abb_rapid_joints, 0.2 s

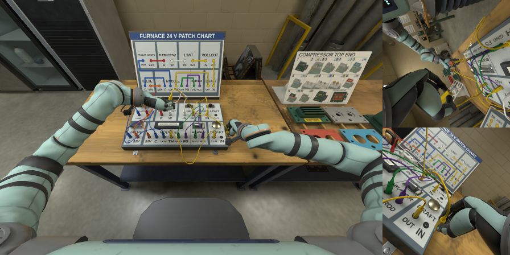R joints 43 62 -59 129 43 -84 107, 443 -171 100, 15 12 -98, 99 0 15, 1, tips 13 29 105, 20 48 106, 5 37 103. L joints 40 46 -25 109 112 -61 -90, 500 81 236, 73 -51 -46, 57 82 0, 3, tips 15 -27 90, 15 -47 91, 5 -37 52. Torso joints 288. Base. Head 0 49. Camera 112 0 588, 60 0 -80, 0 -100 0
T_ROB_R: MoveAbsJ [43.4,61.6,-58.6,129.4,43.5,-84.0,107.4], vmax, fine, tool0;
T_ROB_R: g_MoveTo 0.7;
T_ROB_R: Set_thumb [12.7,29.2,104.7];
T_ROB_R: Set_index [19.7,47.9,106.0];
T_ROB_R: Set_middle [4.5,37.0,103.1];
T_ROB_L: MoveAbsJ [39.6,45.9,-25.0,109.2,111.8,-61.5,-89.7], vmax, fine, tool0;
T_ROB_L: g_MoveTo 2.7;
T_ROB_L: Set_thumb [14.9,-27.1,90.3];
T_ROB_L: Set_index [15.5,-47.3,91.2];
T_ROB_L: Set_middle [5.3,-37.5,52.3];
Set_torso [288.0];
Set_base [0.0,0.0,0.0];
Set_head [0.0,48.8];

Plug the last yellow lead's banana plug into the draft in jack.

T_ROB_R: MoveAbsJ [43.4,61.5,-58.6,129.4,43.5,-84.1,107.4], vmax, fine, tool0;
T_ROB_R: g_MoveTo 0.0;
T_ROB_R: Set_thumb [15.6,39.7,101.3];
T_ROB_R: Set_index [17.9,38.7,102.5];
T_ROB_R: Set_middle [4.5,36.7,103.0];
T_ROB_L: MoveAbsJ [39.6,45.9,-25.0,109.1,111.8,-61.5,-89.8], vmax, fine, tool0;
T_ROB_L: g_MoveTo 0.0;
T_ROB_L: Set_thumb [15.9,-34.9,86.6];
T_ROB_L: Set_index [16.4,-42.1,88.6];
T_ROB_L: Set_middle [5.3,-37.5,52.2];
Set_head [0.1,48.7];
